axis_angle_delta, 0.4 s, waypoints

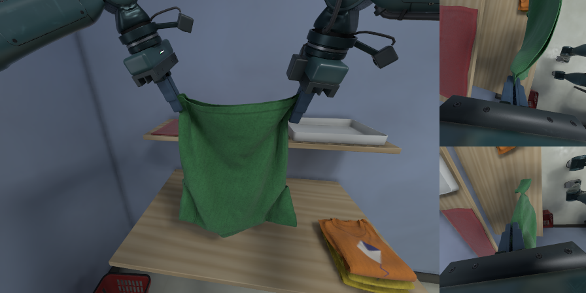R 502 -97 1287, 31 14 -94, -95 0 -32, 3. L 499 163 1304, 30 -28 -91, -95 1 -31, 3. Base. Head 8 24. Camera 121 13 1376, 90 13 -41, 14 -99 0

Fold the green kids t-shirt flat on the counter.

right position: -0.1 -0.5 0.0; rotation: -0.19 -0.04 0.98 0.1; gripper: 0.2
left position: 0.0 0.4 0.0; rotation: 0.10 -0.36 -0.93 0.1; gripper: 0.0
base: 0.0 0.0 0.0
head: 0.0 0.1
